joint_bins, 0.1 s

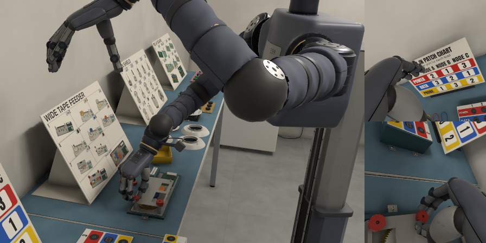R joints 33 31 -68 103 24 -56 30, 453 -29 49, -1 0 -100, 78 63 -1, 13, tips 15 33 124, 23 61 125, 6 60 124, -10 42 57, -22 41 51. L joints 92 51 -58 103 70 -98 44, 560 253 503, 0 0 -100, -100 0 0, 96, tips 15 12 123, 21 -106 124, 4 -106 125, -13 -107 122, -28 -104 102. Torso joints 862. Base. Camera 475 1068 699, -12 -93 -35, -99 10 7

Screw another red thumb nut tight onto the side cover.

117 114 136 127 100 102 161 0 128 128 128 128 128 128 128 128 128 128 128 128 128 128 128 128 128 128 128 128 128 128 255 128 128 128 128 128 128 128 128 128 128 128 128 128 128 128 128 128 128 128
